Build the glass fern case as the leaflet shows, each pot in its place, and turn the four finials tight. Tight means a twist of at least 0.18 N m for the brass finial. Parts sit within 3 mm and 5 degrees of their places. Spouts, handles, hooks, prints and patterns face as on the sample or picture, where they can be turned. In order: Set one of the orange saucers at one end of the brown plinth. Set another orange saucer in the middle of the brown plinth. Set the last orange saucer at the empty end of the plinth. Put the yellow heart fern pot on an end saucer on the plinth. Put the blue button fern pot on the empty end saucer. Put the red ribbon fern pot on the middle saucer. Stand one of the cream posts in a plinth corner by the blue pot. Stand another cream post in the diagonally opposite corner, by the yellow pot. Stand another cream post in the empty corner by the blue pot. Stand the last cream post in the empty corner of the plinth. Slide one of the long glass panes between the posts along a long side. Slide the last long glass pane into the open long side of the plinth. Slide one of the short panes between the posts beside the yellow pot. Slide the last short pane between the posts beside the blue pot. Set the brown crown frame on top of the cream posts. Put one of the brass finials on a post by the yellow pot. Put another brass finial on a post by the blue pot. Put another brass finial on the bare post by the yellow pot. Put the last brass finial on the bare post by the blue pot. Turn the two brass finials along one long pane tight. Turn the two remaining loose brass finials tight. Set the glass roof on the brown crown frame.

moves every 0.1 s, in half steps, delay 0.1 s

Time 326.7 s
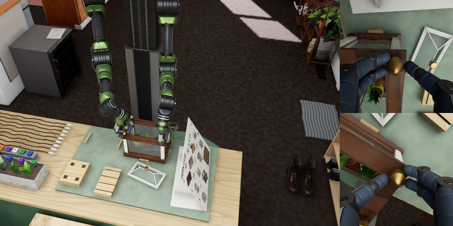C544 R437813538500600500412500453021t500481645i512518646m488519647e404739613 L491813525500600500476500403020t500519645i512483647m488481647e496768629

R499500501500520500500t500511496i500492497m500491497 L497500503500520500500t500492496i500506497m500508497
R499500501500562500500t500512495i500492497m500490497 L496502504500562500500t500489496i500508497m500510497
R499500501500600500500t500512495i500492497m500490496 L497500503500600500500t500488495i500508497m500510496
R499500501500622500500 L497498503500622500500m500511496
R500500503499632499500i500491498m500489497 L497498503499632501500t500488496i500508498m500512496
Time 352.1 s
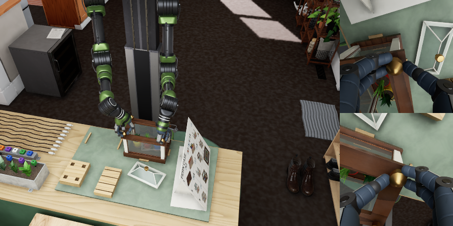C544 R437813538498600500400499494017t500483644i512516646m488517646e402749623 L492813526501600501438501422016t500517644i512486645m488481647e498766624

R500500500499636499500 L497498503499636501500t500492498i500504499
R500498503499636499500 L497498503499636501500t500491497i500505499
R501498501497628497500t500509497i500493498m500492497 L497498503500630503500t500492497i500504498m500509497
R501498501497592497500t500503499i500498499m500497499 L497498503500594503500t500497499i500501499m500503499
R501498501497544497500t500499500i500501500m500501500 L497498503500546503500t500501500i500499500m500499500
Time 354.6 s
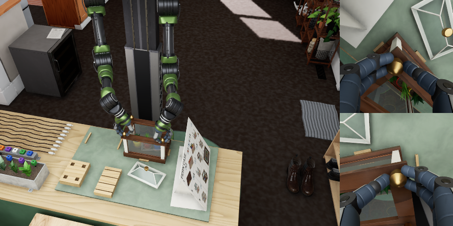C544 R437813538498600501408498540016t500483644i512515646m488518646e402754629 L491813526501600501409501458016t500517645i512488645m488482647e500764619

R501498501496594499500 L499498504500594503500
hold
L500498503500522500500
hold
hold
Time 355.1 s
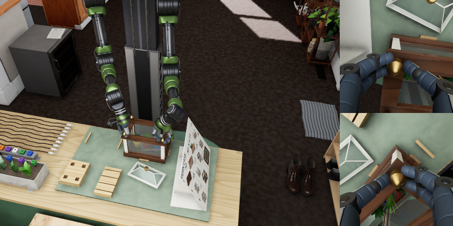C544 R437813537500600500446499584016t500483644i512515646m488518646e403758636 L491813526499600500401499517016t500518645i512487645m488482647e501758610

hold
Rt500506498i500495498m500494498 Lt500495499i500502500m500505499
R500498503500494500500t500499500i500499500m500499500 L502500504500492500500t500501500i500501500m500501500
R500500503501458499500t500498500i500501500m500501500 L500500503499456499500t500501500i500499500m500499500
R500500506501418499500t500497500i500502500m500502500 L501502501499416499500t500503500i500497500m500497500
R500500506501386499500i500502500m500502500 L500502503501386499500t500503500i500496500m500496500
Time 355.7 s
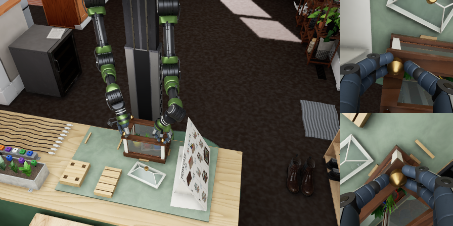C544 R437813537499600501438499578020t500481645i512517647m488519647e402757634 L491813525500600500400500507019t500520645i512487646m488480647e501760612

R502500504499372499500 L500500503500370500500m500498500
R499500501500366497500 L499500501499366501500
R500500500500364497500 L499500499497364500500
R499498501500364497500 L499500499497366500500i500496501
R500498503500372497500t500502501i500496500m500496500 L497498500497372500500t500496500i500502501m500506499
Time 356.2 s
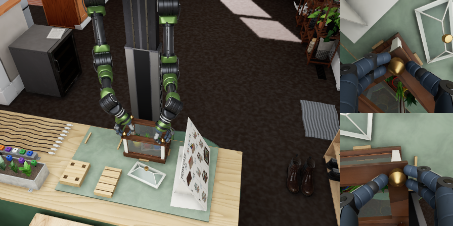C544 R437813538498600500401498510023t500479644i512519647m488521647e402750624 L492813526500600501426501433025t500522645i512483646m488478647e499765623

R500498506501408496500t500503501i500495500m500495500 L497498500496408502500t500495500i500503501
Rt500500501i500495500m500495500 Lm500506499
Rt500501500i500499500m500499500 L497498500497480500500t500495500i500503500m500500499
R500500503500500500500t500511496i500492497m500492497 L497500503500500500500t500495498i500504498m500506498
R499500501500534500500t500521491i500484493m500485494 L497500503500534500500t500486494i500512495m500515495
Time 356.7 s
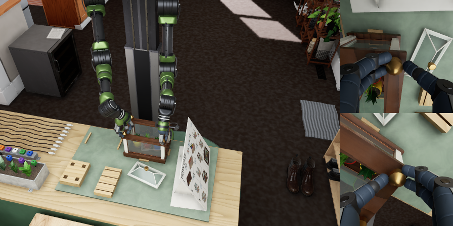C544 R437813538500600500412500453020t500480646i512517647m488518647e404739613 L492813525500600500476500403018t500517646i512484647m488479647e496768629

R500500500500568500500t500524487i500479490m500480491 L497500503500570500500t500485493i500514494m500517494
R499500501500596500500t500522489i500480491m500481492 L497500503500598500500
R499498501499610499500t500523489i500480491m500480492 L497498503500610500500
R499498501499614499500t500524488i500479491m500479491 L497498503499616501500t500484493i500512495m500516494
R499498501499610499500t500525488i500478491 L497498503499612501500t500482492i500514495m500518494
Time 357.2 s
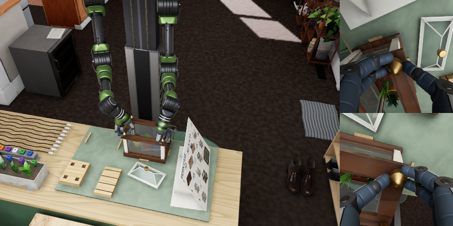C544 R437813538499600501400499496015t500483644i512515646m488517646e402748621 L492813525500600501436501423015t500516645i512487646m488481646e498766625

R499498501499580499500 L497498503499582501500t500479490i500515494m500519493
Lt500478489m500520492
Lt500479490
Lm500519493
L499498504500504500500
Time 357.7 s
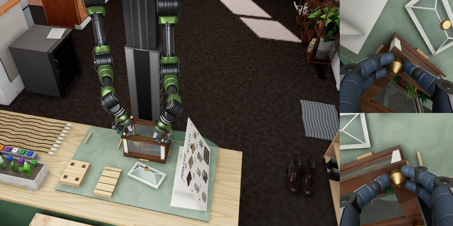C544 R437813538500600501410500544015t500483644i512515646m488517646e401755630 L491813525500600500407500464014t500516644i512488646m488482646e500763618

hold
hold
Rt500524488 Lt500480491i500513495
R499498501500520500500 L500498503500518500500
R499498501500552500500 L500498506500550500500
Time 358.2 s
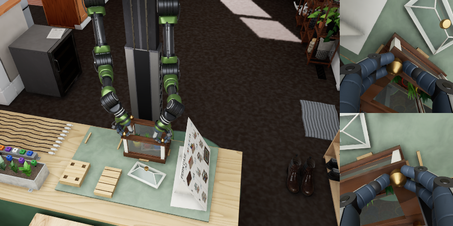C544 R437813538500600500411499545015t500483644i512515646m488517646e401755630 L491813525500600500406500465014t500516644i512488646m488482646e500763618

R500498500499564499500 L500498506500562500500
R500498500499548499500 L502498504500550500500
R499498501499526499500 Lt500481491i500512495m500517493
hold
Li500511495
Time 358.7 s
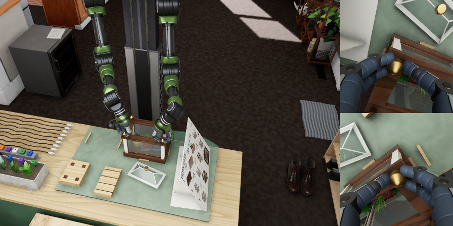C544 R437813537500600501428500569015t500484644i512514646m488517646e402757634 L491813525500600500400500493014t500517645i512489646m488482646e501761613

Rt500523489i500481491
Rt500518493i500486494m500483494 L500498506500508500500
Rt500506498i500495498m500494498 L500500506500534500500
Rt500499500i500501500m500501500 L500500506500560500500
R501492501t500498500i500502500m500502500 L500500506500558500500
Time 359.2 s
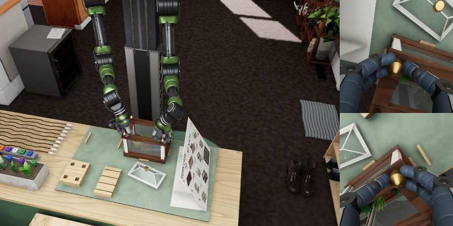C544 R437813537500600500428500570017t500483644i512515646m488519647e402757634 L491813525500600500400500507013t500517644i512492644m488482646e501759611

R500484503t500497500i500503500m500502500 Li500506498m500518493
R502470504t500496500i500503500m500502500 L502500510501518501500i500501500m500520492
R500460506t500498500 Li500498501
R500460506m500501499
R500468506t500499501i500504500 L503500508
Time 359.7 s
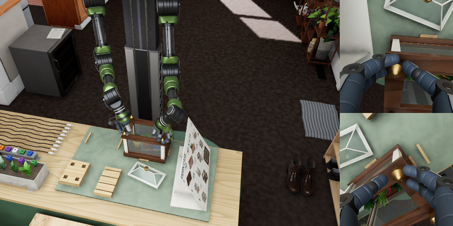C544 R437807537500600500428500570024t500479644i512519647m488522647e402757634 L491813525500600500403500523011t500516644i512495643m488481647e501757608

R499480504t500498501i500504500
Rt500498501
Rt500498500
hold
Rt500499500
Lt500482492i500498501
R500500506499498501500t500498500i500503500m500502500 Lt500491497i500499501m500511497
R500498508499494501500 Lt500500499i500501500m500501500
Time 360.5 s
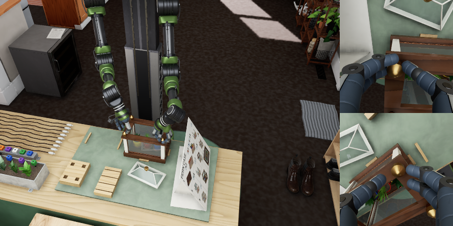C544 R437805537500600501428500570030t500476645i512523647m488523646e402757634 L491813525500600500403500523011t500516644i512494644m488481647e501757608

R503498514500486500500t500498500i500502500 L502496507t500501500i500499500m500499500
R506498522500478500500 L502490507t500502500i500497500m500497500
R507500531501468501500 L502478507t500502500i500496500m500496500
R508500538501460501500 L502466507500498500500t500504500i500488501m500495500
R508500544501454501500 L499460510499494499500t500507500i500484501m500495500
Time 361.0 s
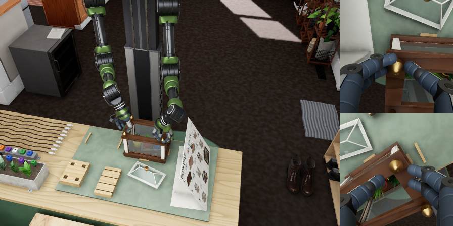C544 R438804540499600500421499562034t500474645i512525647m488525646e402758635 L491811525499600500403499524018t500520645i512492644m488479647e501757608

R510500545501452501500 L498462511499488499500t500505501i500487502m500498500
R508500544501452501500 L499472516501480499500
R508500544501452501500 L501482520501472499500i500496501
R508500544500452500500 L504490525501464499500
R510500545501450499500 L504496531500458497500
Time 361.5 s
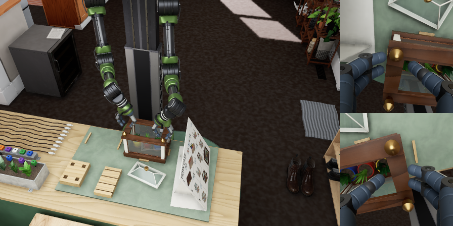C544 R440804548498600501406498533034t500474645i512525647m488525646e402759637 L492805528500600500401500514033t500526646i512477646m488475647e501759611

R510500545501450499500 L503496535500454497500
R508500544501450499500 L503498538499450499500
R507500545500452500500 L504498537499450499500
R506500544501452499500 L504498537499448499500
R506502544501452499500 L504496537500448497500
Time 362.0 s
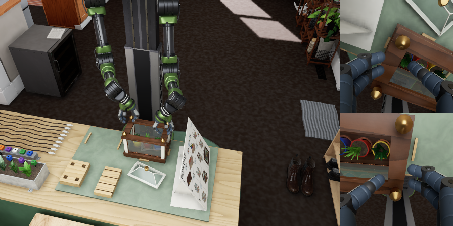C544 R442804557498600500400498499034t500474645i512525647m488525646e402761639 L493804534501600500402501483034t500526646i512475646m488475647e500765622

R506500544501452499500 L504496537500448497500
R506502544501452499500 L504496537500448500500
R504500545501452499500 L505498538500448500500
R504502542501454499500 L507498539500448500500
R503502538501456499500 L507498539499448499500
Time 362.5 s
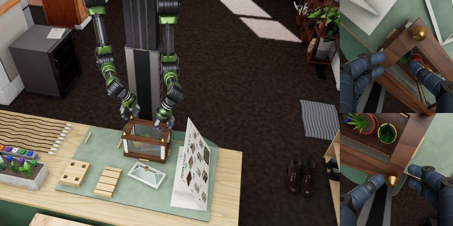C544 R444804566499600500407499463034t500474645i512525647m488525646e402762642 L494803542502600501416502445034t500526646i512475646m488475647e499769635

R502502532501464499500 L507496539499448499500
R501502525501474499500 L507498539497448500500
R499500516500484500500 L507498539497450500500
L508500541499450501500
R499500504500496500500 L510502539499448501500
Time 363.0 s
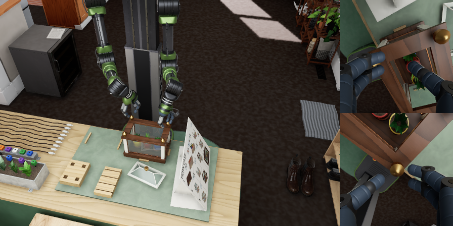C544 R444804571499600500417499445034t500474645i512525647m488525646e403762643 L496802548501600501438502421034t500526646i512475646m488475647e498771645

L510504539499448501500
L510506536497450500500
L510508534497456500500
L509508528497464500500
L505508521499472501500
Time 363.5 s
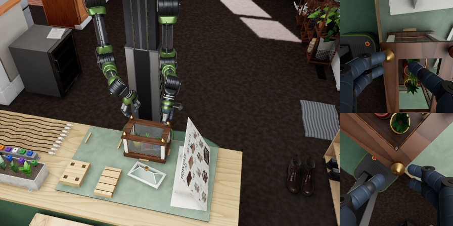C544 R444804571499600500418499443034t500474645i512525647m488525646e403762643 L498803556500600500472500404034t500526646i512475646m488475647e497773657

L503506514500482500500
L500504508
hold
hold
hold
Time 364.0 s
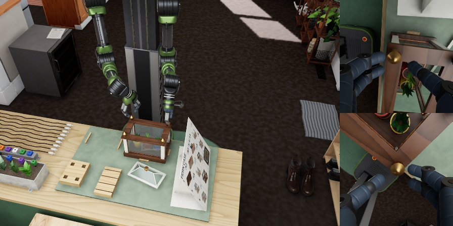C544 R444804571499600500418499443034t500474645i512525647m488525646e403762643 L499804558500600500482500402034t500526646i512475646m488475647e496773659

hold
hold
R499502504
R499504504 L497502503
hold
hold
R499502501 L500502503
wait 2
R499504501t500503500i500497500m500497500 L499506501t500497500i500503501m500503500
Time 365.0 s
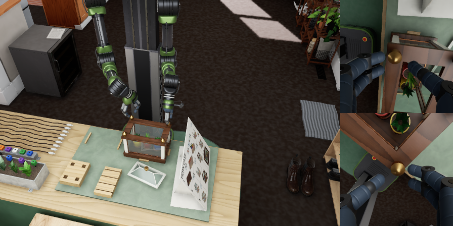C544 R444804571499600500418499443034t500474645i512525647m488525646e403762643 L499804558500600500482500402034t500526646i512475646m488475647e496773659

R499510501t500505499i500496499 L497510503t500495499i500502500m500504499
R499520501t500502500i500497500 L497520503t500498500i500502500m500503500
R499528501t500505499i500495499m500496499 L499528504i500501500m500501500
R499534501499500499500t500511497i500491498m500491498 L500534503
R500536500t500499501i500501501m500500501 L500536503
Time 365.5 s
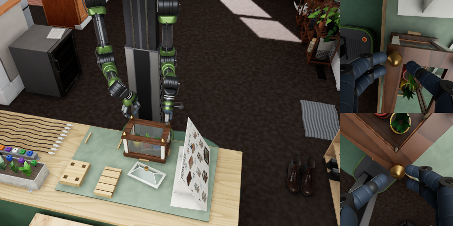C544 R444808571500600500418500443020t500481644i512518646m488519645e402762643 L499808559500600500482500402028t500523646i512478647m488478647e496773660

R500530500i500504501m500503501 L499530501
R500524500t500499502i500499501m500499501 L497524503t500496500i500504500m500505500
Rt500505499i500496499m500496499 Lt500495500i500505500
Rt500507498i500494499m500495499 Lt500495500i500505500m500505500
Rt500503499i500498500m500498500 Lt500498499i500501499m500502499
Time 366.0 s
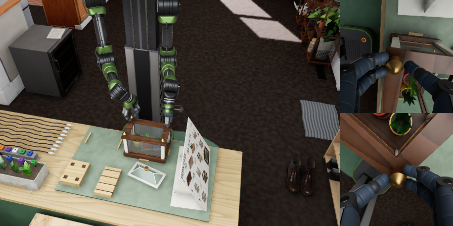C544 R444812571500600499418500443019t500482645i512517646m488518646e402762643 L499812558500600500482500402021t500519646i512482647m488481647e496773661

R499502501500508500500t500512496i500491497m500491497 L500502503500508500500t500494497i500504498m500506498
R499502501500544500500t500520491i500485494m500484494 L500502503500544500500t500491496i500506498m500508497
R499502501500588500500 L499502504500586500500t500490496i500506498m500508497
R499502501499620499500t500517493i500487495m500485495 L497500503500620500500t500489496i500507498m500510497
R499502501499636499500t500515494i500488496m500486495 L497500503499638501500t500488495i500508497m500510496
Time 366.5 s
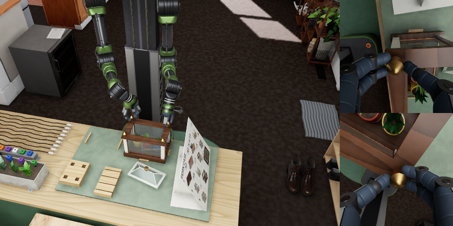C544 R444812571499600500405499469016t500484644i512516646m488518646e401764646 L499813559500600501456501410017t500518644i512484646m488483646e496773660

R499502501499642499500t500514494 L497500503499644501500t500486494i500509497m500512496
R500500500499638499500t500511496i500491497m500490497 L497500503497638503500t500488496i500507498m500509497
R501500501497600497500t500504499i500497499m500497499 L499500501499602501500t500496499i500502499m500503499
R501500501497548497500t500499500i500501500m500501500 L500500503500550503500t500501500i500499500m500499500
R500502503499478499500t500498500i500502500m500502500 L499500501501478501500t500502500i500498500m500498500
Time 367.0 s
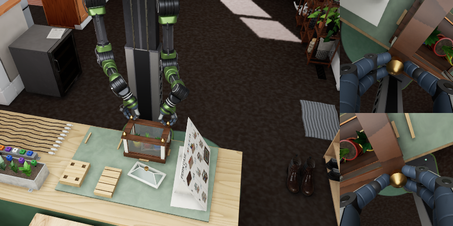C544 R444812570500600500416500554018t500482645i512517646m488519646e398769660 L498813559500600500402500478019t500518645i512483646m488482646e499772647

R499502504500420500500t500498500i500503500m500502500 L499500501500420500500t500502500i500498500m500498500
R499502504500380500500m500502500 L499500501500380500500i500498500
R499500504499362499500 L500500500499364501500t500501500
R500498503500356497500m500500499 L500500500497358500500
R500498503501362496500t500498500i500497500m500497500 L500500500497364500500t500498501i500502501m500503500
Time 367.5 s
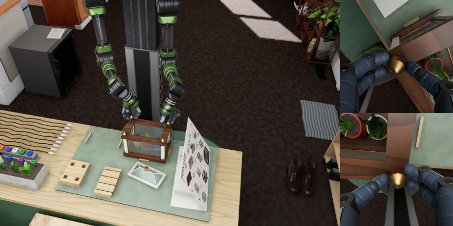C544 R444813571499600499400499494023t500480645i512520646m488521646e399767653 L499813559500600501434501424023t500521645i512481646m488480646e497773655

R500498503501400496500i500496501m500496501 L499498499496402499500t500497501i500503501m500504500
Rt500499501m500497501 Lt500497501
Ri500501500m500501500 L497498500497478500500t500497498i500502499m500502499
R500502503500502500500t500507498i500496498m500496498 L497500503499502501500t500491496i500506497m500508497
R499502501501544501500t500515494i500489495m500490496 L497500506500542500500t500487494i500509496m500511496
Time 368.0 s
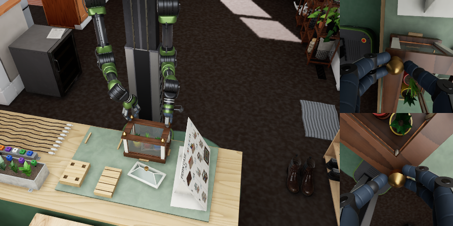C544 R444812571501600500417500444022t500479646i512517647m488519647e402763644 L499813558500600500481500402019t500519645i512483646m488482647e496773661

R500502500500588503500t500519492i500485495m500486495 L497500506500586500500t500489495
R500500500500620500500i500485495m500485495 L497500503500620500500t500490497i500508498
R500500500499636499500t500518493 L497500503499638501500t500488496i500509497m500511496
R499500501499642499500t500517493 L497500503499644501500t500485495i500510497m500512496
R500500500499636499500t500513495i500490496m500490496 L499498501499638501500t500488496i500508497m500510497
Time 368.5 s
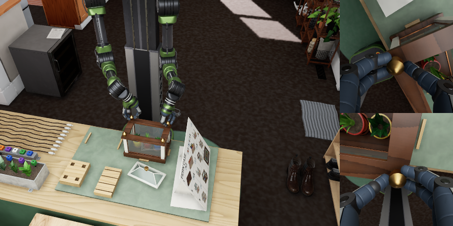C544 R444813570499600500401499517016t500482644i512515646m488516646e399767655 L498813559501600500419501441017t500518644i512485646m488484646e498772653

R501500501497600497500t500504499i500496499m500496499 L499498501499600501500t500496499i500503499m500503499
R501500501497548497500t500499500i500501500m500501500 L499498501500550503500t500501500i500499500m500499500
R502500504499478499500t500498500i500502500m500502500 L499500501500480503500t500502500i500498500m500498500
R500500506500420500500t500498500i500502500m500502500 L499500501500420500500t500502500i500498500m500498500
R499502504500380500500 L500500503500380500500i500498500
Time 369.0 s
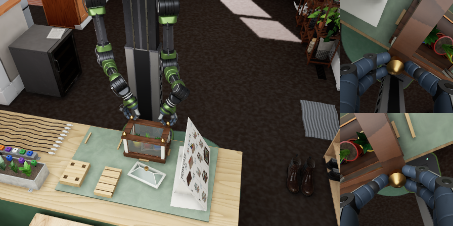C544 R444812570499600500411500546021t500480644i512517646m488518646e398769660 L498813559500600500405500470021t500520645i512483646m488481646e499772647

R499502504499362499500 L499500501500364500500
R500500503500356497500 L500500500497358500500
R500498503501362496500t500502501i500498500m500497500 L500500500497364500500t500501500i500503500m500503500
R500498503503400497500t500503501 L499498499496402502500t500495499i500504499m500504499
L499500499497444500500t500485494i500511496m500511496
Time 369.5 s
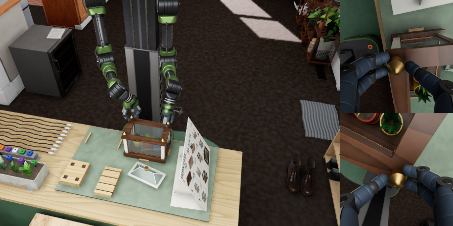C544 R444813571500600499413500451020t500480645i512517647m488518646e402763645 L499813559500600501473501404021t500521645i512483646m488482646e496773660

R500500503t500504498i500496498m500498499 L497500500497478500500t500476489i500517493m500518492
R499500501500502500500t500513494i500489496m500491497 L497500503499502499500t500477489i500518493m500520492
R499500501500544500500t500519491i500484494m500486495 L497498506500544500500t500479490
R499500501499588501500t500516493i500486495m500487495 L497498506500586500500t500480491i500516494
R499500501500620500500i500485495m500487495 L497498503500620500500t500485494i500511496m500515495
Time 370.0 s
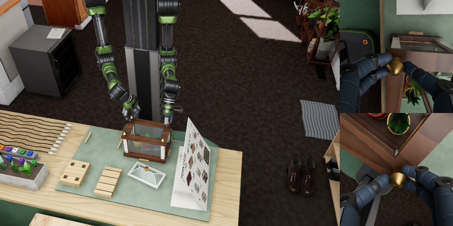C544 R444813571500600500408500461016t500483644i512516646m488516646e401764646 L499813559500600501463501407015t500517643i512486645m488483646e496773660

R500500500499636499500i500486495 L497498503499636501500t500487495i500509496m500513495
R500500500499642499500m500488496 L497498503499644501500t500485494i500511496m500514495
R500498500497638497500t500511496i500490497m500491497 L497498503497640503500t500487495i500509497m500511496
R500498500497600497500t500504499i500497499m500497499 L497498503499602504500t500495499i500503499m500504499
R501498501497548497500t500499500i500501500m500501500 L499498501500550503500t500501500i500499500m500499500
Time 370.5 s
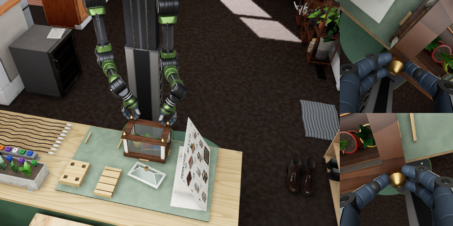C544 R444813570499600500413499549017t500482644i512516646m488517646e398769659 L498813559500600500404500472017t500518644i512485645m488483646e499772648

R500500503499476499500t500498500i500502500m500502500 L499500501501480501500t500502500i500498500m500498500
R499500504500418500500t500498500i500502500m500502500 L500500503500420500500m500498500
R499500504500380500500 L500500503500380500500
R499500504500364500500t500499500 L499500501500364500500i500499500
R500500503500358497500 L500500500499358499500
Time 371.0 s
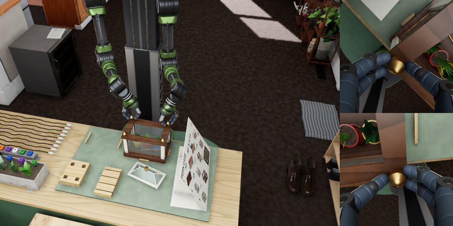C544 R444813571499600500401499514022t500480645i512519647m488519646e399768656 L499813559500600501421501439022t500521644i512483646m488481646e498772652

R500500503501362496500t500502501i500497500m500497500 L500500500497364500500t500503501i500501501m500503500
R500500503501400496500t500503501 L499500499494402500500t500493498i500505499m500507498
Lt500482493i500513495m500515495
Rt500507497i500494498m500495498 L497498500497478500500t500478490i500516493m500517493
R500500503500502500500t500515493i500488495m500489496 L497498503500500500500t500481492m500517493
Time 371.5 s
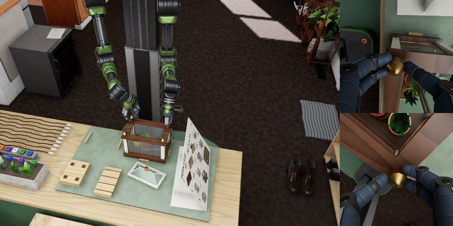C544 R444813571501600499417500444019t500481646i512517647m488518646e402763644 L499813558500600500481500402016t500517643i512486645m488483646e496773661

R499500501500542500500t500516492i500487494m500487495 L497498503500542500500i500514495
R499500501500586500500t500515494i500487496 L497498503500586500500t500483493
R499498501500620500500t500514495i500488496 L497498503500620500500i500513495
R499498501500638500500i500487496m500487496 L497498503499638501500t500484494m500516494
R500500500499642499500t500515494 L497498503499644501500t500487495i500510496m500514495
